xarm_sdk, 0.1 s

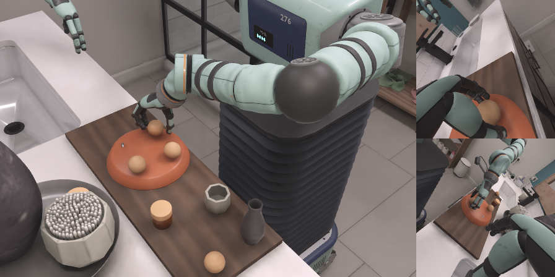R 481 -299 196, 0 0 -100, 7 100 0, 81, tips 13 -10 103, 18 89 104, 3 90 105. L 420 -46 61, -1 1 -100, -50 87 2, 49, tips 13 -9 105, 18 -70 105, 4 -70 105. Base. Camera 771 604 696, -45 -58 -68, -79 61 0
right.set_servo_cartesian([480.7, -299.0, 196.5, -180.0, 0.1, 176.1])
right.set_gripper_position(850)
right.move_thumb(12.6, -10.3, 103.3)
right.move_index(17.8, 89.0, 104.3)
right.move_middle(3.4, 89.6, 105.3)
left.set_servo_cartesian([419.8, -46.3, 60.9, 179.0, 0.0, -150.1])
left.set_gripper_position(518)
left.move_thumb(13.1, -8.6, 104.7)
left.move_index(18.0, -70.3, 105.3)
left.move_middle(3.6, -70.3, 105.3)
base.move(0.0, 0.0, 0.0)

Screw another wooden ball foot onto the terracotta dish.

right.set_servo_cartesian([480.9, -298.6, 196.5, -179.9, 0.1, 176.1])
left.set_servo_cartesian([422.1, -47.5, 61.6, 179.8, 0.2, -124.0])
left.move_thumb(12.9, -8.1, 104.8)
left.move_index(18.0, -70.6, 105.3)
left.move_middle(3.7, -69.6, 105.2)
base.move(-0.1, 0.1, 0.0)
